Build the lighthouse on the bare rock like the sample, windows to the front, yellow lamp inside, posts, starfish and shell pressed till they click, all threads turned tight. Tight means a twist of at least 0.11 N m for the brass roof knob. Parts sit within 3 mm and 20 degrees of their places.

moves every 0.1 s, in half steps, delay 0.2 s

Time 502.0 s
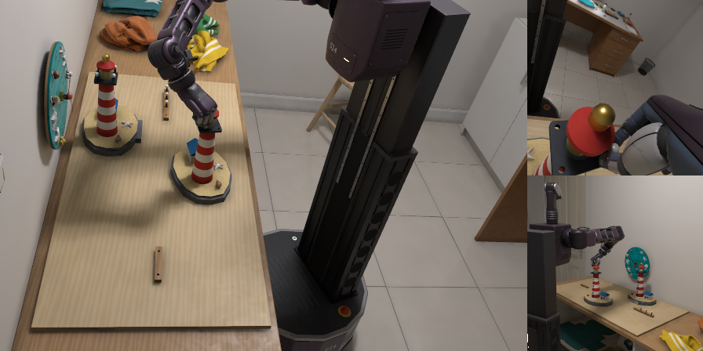C540 R493699525506599512589500454000t512532605i514546606m506538554r492535549l482535544e492630583

hold
hold
Rt501504499i501496499
Rt500501500i500499500
R503500498t500498500i500502500
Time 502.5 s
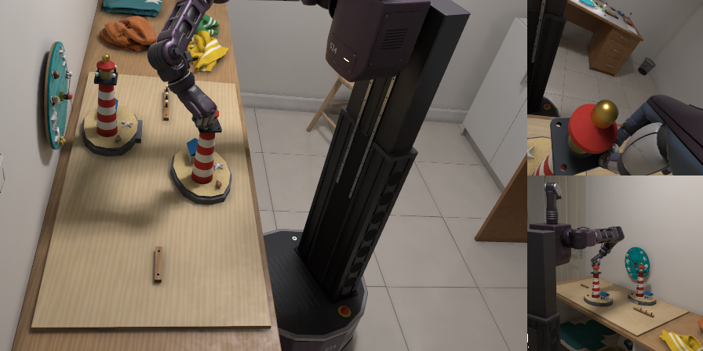C540 R493700525506599512589500454000t512531605i514545606m506538554r492535549l482535544e492631583

Rt500496500i499504500
Rt500490499i499511499m500500502r500500502l500500501
Ri499510499m500499503r500499504l500499503
Rt500496500i499506500
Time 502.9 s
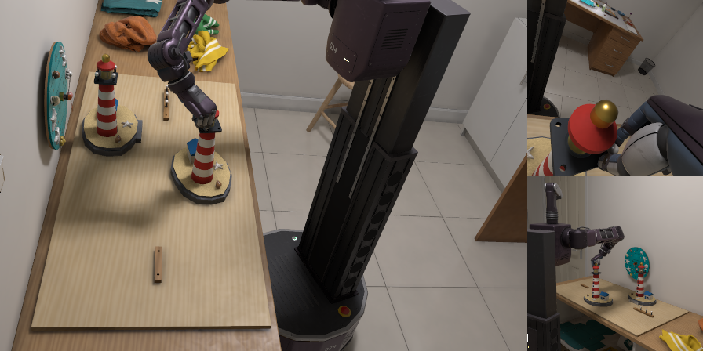C540 R493700525506599512589500454001t512529605i513547606m506538554r492535549l482535544e492631583

Ri500502500m500498504r500500503l501499504
R501496494r500500502l501499502
R495492484i500499500m500499503l500499502
R484488475r500500502
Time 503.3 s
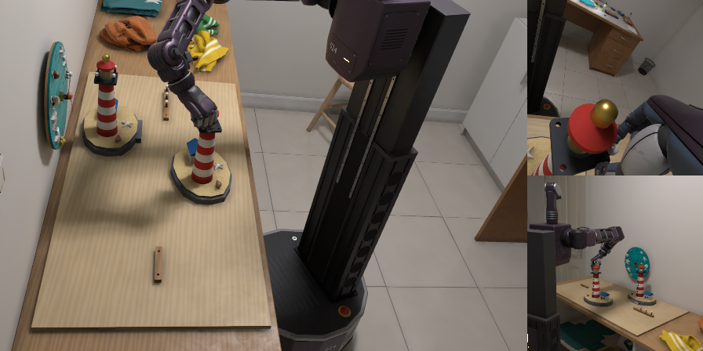C540 R493700525506599512589500454011t512522605i513557605m506536558r492534553l482534548e492631583

R469488470498504501500m500500502l500500501
R453496483495510503500t500499500i500501500r500500501l500500501
R435508506492516505500m500501501
R426522536488522508500
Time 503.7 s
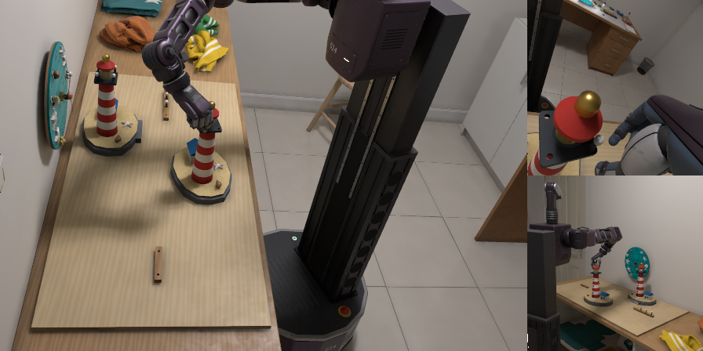C540 R488698521506599511588500452011t512522605i513556606m506535561r492534555l482533549e494633578

R428534566485526510500m499501501
R444542586484528513500
R467544600487528513500e482496623
R485544605487528513500
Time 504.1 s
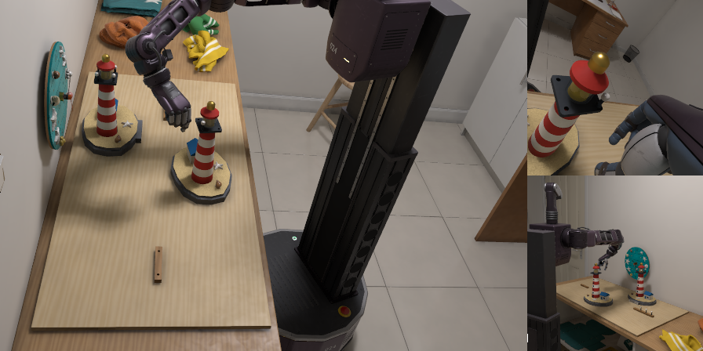C540 R475702526503600504581499441013t512521605i513557606m506536562r492534555l482533550e492636584

R493544607489526512500
R493546607489526512500
R493546607489526512500
R493546607490526514500
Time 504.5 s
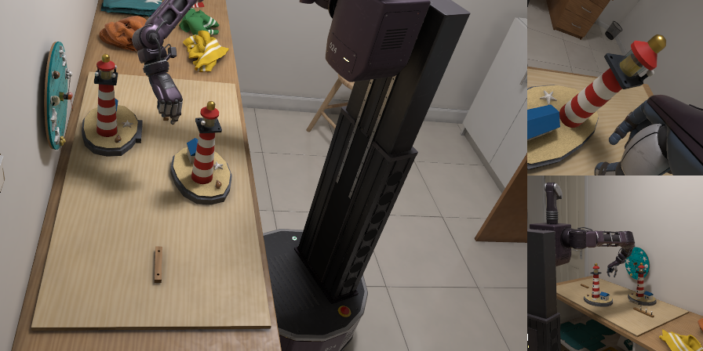C540 R469712549493600494567500426013t512522605i513557606m505536562r492534555l482533550e491637615

R493546607491526515500
R493546607493526514500
R493546607493526514500
R492546605493526514500
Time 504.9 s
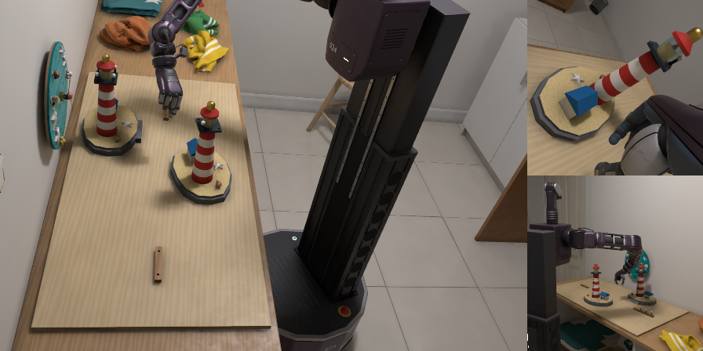C540 R467721570483598489552500415013t512522605i513557606m505536562r492534555l482533550e497640635

R492546605494528516500
R492546605494526516500
R492546605495526518500
R493544600496526517500
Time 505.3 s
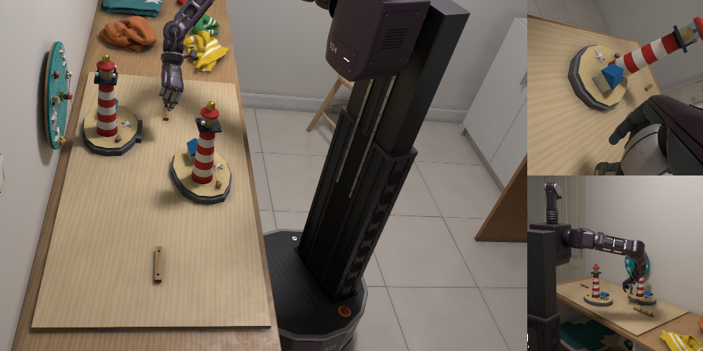C540 R465730589472595488538500408013t512522605i513557606m505536562r492534555l482533550e504644647

R494540590497524514500
R495532573498518511500
R495520548498512508500
R497510525
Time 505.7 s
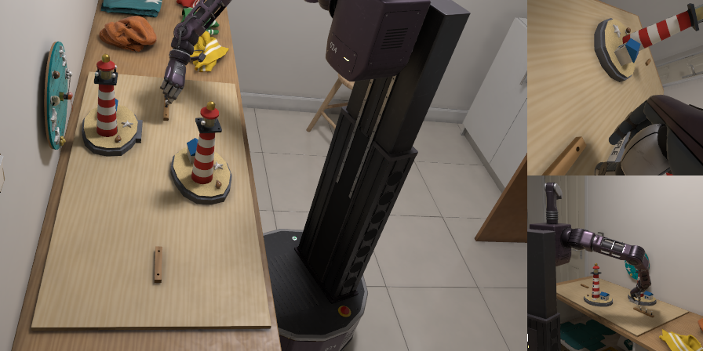C540 R463738609461592491522500402013t512522605i513557606m505536562r492534555l482533550e513649656

R501504509501504502500
R503502501501502502500
hold
hold
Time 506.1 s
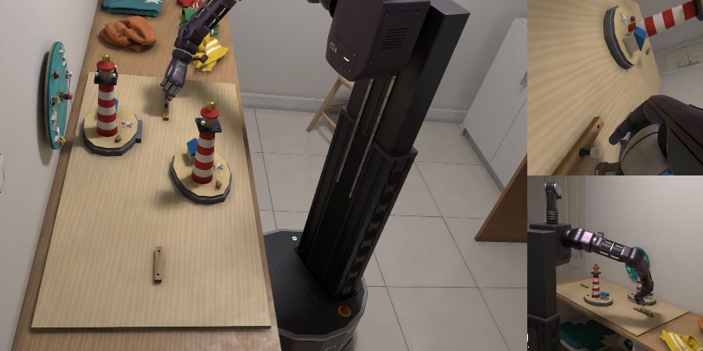C540 R462741616457590493516500401013t512522605i513557606m505536562r492534555l482533550e516651658

R501506497
R501514497
R501524497
R501528497
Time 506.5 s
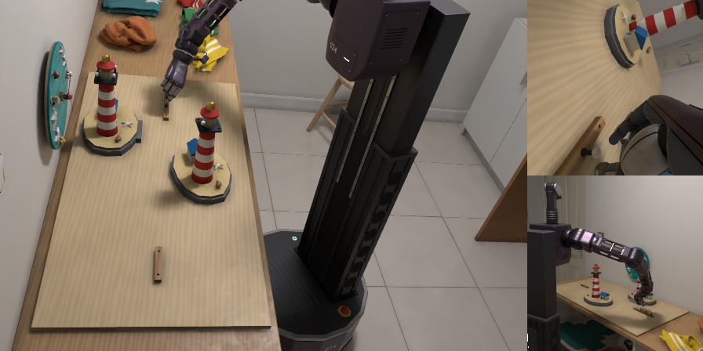C540 R462742616457590493515500401013t512522605i513557606m505536562r492534555l482533550e516652658

R501526497
R501520497
hold
R502504499
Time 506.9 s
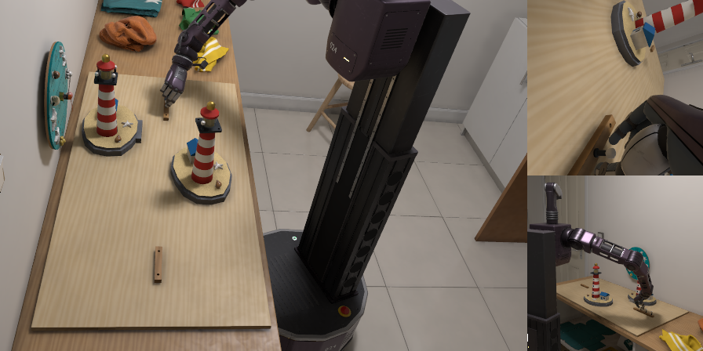C540 R462747616457590493516500401013t512522605i513557606m505536562r492534555l482533550e515657655

hold
Rt500507500i500494500
hold
Rt500506500i500493500
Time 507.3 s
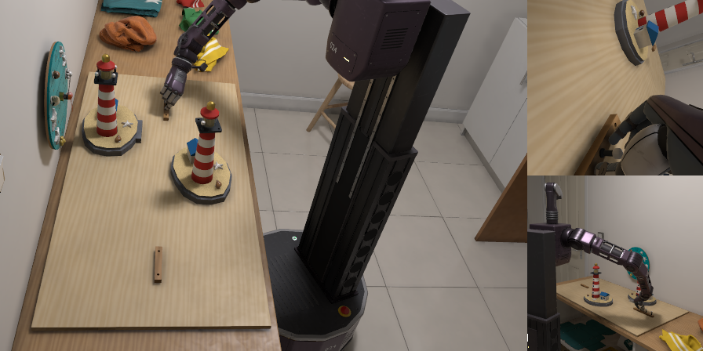C540 R462748616456590493515500401012t512522605i513557606m505536562r492534555l482533550e515657654

Rt500506500i501493500
Rt500506500i501493500
Rt500506499i501493499
Rt500505499i501494499
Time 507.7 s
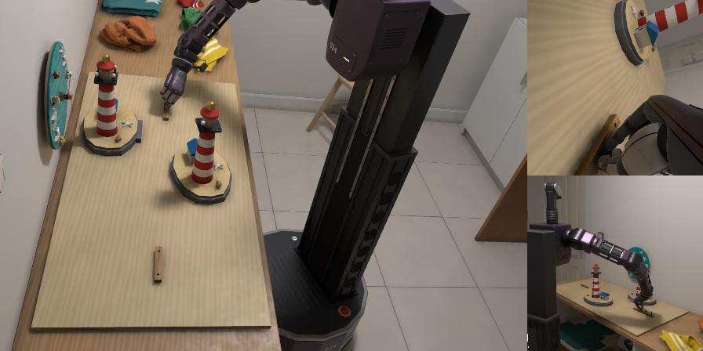C540 R462748616456590493516500401000t512531605i513548606m505536562r492534555l482533550e515657655

Rt501506498i501493498m500500499
Rt501507497i501491497m501500497r500500497l501500498
Rt501509497i501491497
Ri502491497m500500497
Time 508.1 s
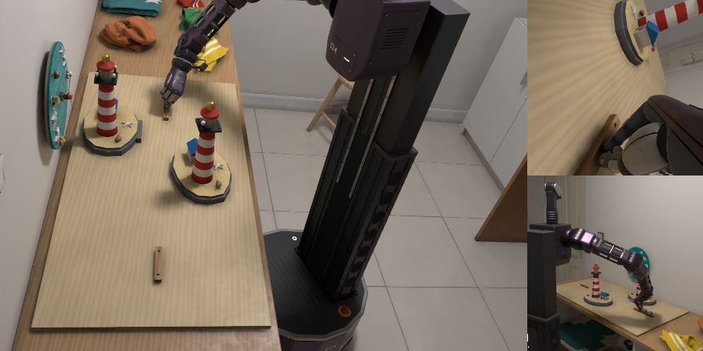C540 R462748616456590493516500401000t512532605i513547606m505536562r492534555l482533550e515657655

Rm500500497r500500498l500500498
Rr500500498
Rt501509497i501490497m500500497r499500498l500500498
Rr499500498l500501498
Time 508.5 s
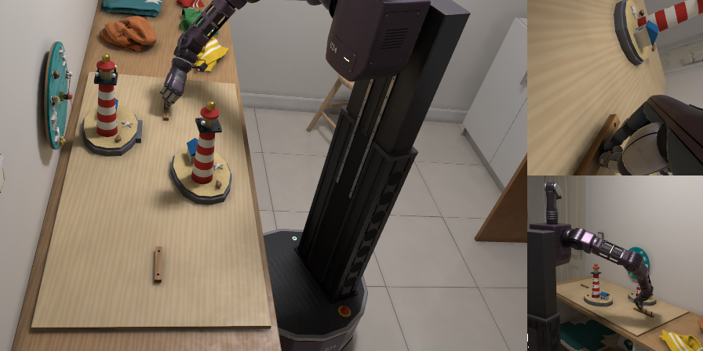C540 R462748616456590493515500401000t512532605i514546606m505536558r492534552l482533547e515657655

R502498499
R502488499m500501499r500501498
R503474498
R505454492
